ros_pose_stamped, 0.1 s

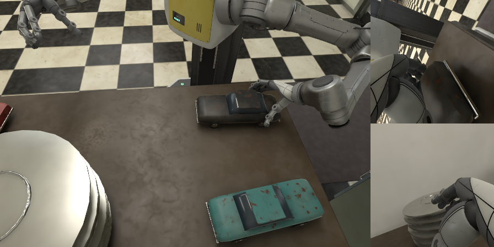R 592 -65 293, 6 87 -49, 93 13 33, 104, tips 9 -10 133, 25 112 135, 7 113 135, -11 113 131. L 236 420 39, 38 -38 -85, 71 70 1, 104, tips 7 28 123, 25 -126 127, 6 -124 128, -11 -124 125. Camera 806 535 655, -46 -36 -81, -64 77 2
right_pose: {position: {x: 0.5922, y: -0.0652, z: 0.2931}, orientation: {x: -0.502, y: -0.702, z: -0.429, w: 0.266}}
right_gripper: {position: 0.1037}
right_thumb: {thumb_x: 0.0088, thumb_y: -0.0099, thumb_z: 0.1331}
right_index: {index_x: 0.0249, index_y: 0.1122, index_z: 0.1349}
right_middle: {middle_x: 0.0065, middle_y: 0.1127, middle_z: 0.1354}
right_ring: {ring_x: -0.0114, ring_y: 0.1131, ring_z: 0.1314}
left_pose: {position: {x: 0.2364, y: 0.4203, z: 0.0392}, orientation: {x: 0.373, y: 0.886, z: -0.104, w: 0.256}}
left_gripper: {position: 0.1037}
left_thumb: {thumb_x: 0.0069, thumb_y: 0.0276, thumb_z: 0.1226}
left_index: {index_x: 0.0248, index_y: -0.1259, index_z: 0.1272}
left_middle: {middle_x: 0.0063, middle_y: -0.1239, middle_z: 0.1280}
left_ring: {ring_x: -0.0114, ring_y: -0.1243, ring_z: 0.1247}

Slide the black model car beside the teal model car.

right_pose: {position: {x: 0.5921, y: -0.0654, z: 0.2932}, orientation: {x: -0.502, y: -0.702, z: -0.429, w: 0.266}}
left_pose: {position: {x: 0.2353, y: 0.4220, z: 0.0468}, orientation: {x: 0.371, y: 0.886, z: -0.106, w: 0.256}}
left_thumb: {thumb_x: 0.0064, thumb_y: 0.0321, thumb_z: 0.1202}
left_index: {index_x: 0.0250, index_y: -0.1248, index_z: 0.1273}
left_middle: {middle_x: 0.0063, middle_y: -0.1243, middle_z: 0.1276}
left_ring: {ring_x: -0.0113, ring_y: -0.1258, ring_z: 0.1239}
